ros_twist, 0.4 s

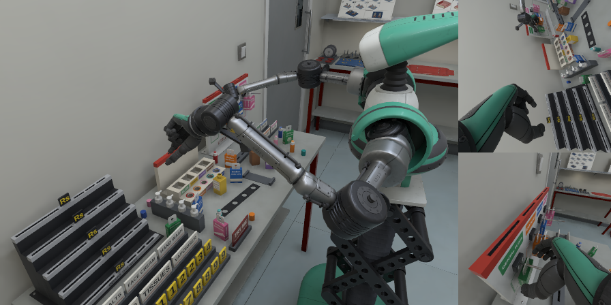R 690 -276 1020, 51 -7 -86, -17 -99 -2, 66, tips 15 6 124, 22 87 126, 4 87 126, -12 87 122, -28 88 109. L 537 453 1249, 64 27 -72, -38 92 1, 24, tips 15 -20 124, 15 -74 126, 6 -43 74, -10 -40 66, -22 -39 59. Base. Camera 149 1079 1675, 30 -81 -51, -94 -33 -3

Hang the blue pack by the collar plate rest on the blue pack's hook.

right_twist: {linear: {x: -0.119, y: 0.020, z: 0.140}, angular: {x: 0.00, y: 0.00, z: 0.00}}
right_gripper: {position: 0.066}
right_thumb: {thumb_x: 0.000, thumb_y: 0.003, thumb_z: 0.000}
right_index: {index_x: -0.002, index_y: 0.002, index_z: 0.000}
right_middle: {middle_x: 0.000, middle_y: 0.000, middle_z: 0.000}
right_ring: {ring_x: 0.000, ring_y: 0.000, ring_z: 0.000}
right_little: {little_x: 0.000, little_y: 0.003, little_z: 0.000}
left_twist: {linear: {x: 0.000, y: 0.000, z: 0.000}, angular: {x: 0.00, y: 0.00, z: 0.00}}
left_gripper: {position: 0.024}
left_thumb: {thumb_x: 0.000, thumb_y: 0.000, thumb_z: 0.000}
left_index: {index_x: 0.000, index_y: 0.000, index_z: 0.000}
left_middle: {middle_x: 0.000, middle_y: 0.000, middle_z: 0.000}
left_ring: {ring_x: 0.000, ring_y: 0.000, ring_z: 0.000}
left_little: {little_x: 0.000, little_y: 0.000, little_z: 0.000}
cmd_vel: {linear: {x: 0.000, y: 0.000}, angular: {z: 0.000}}
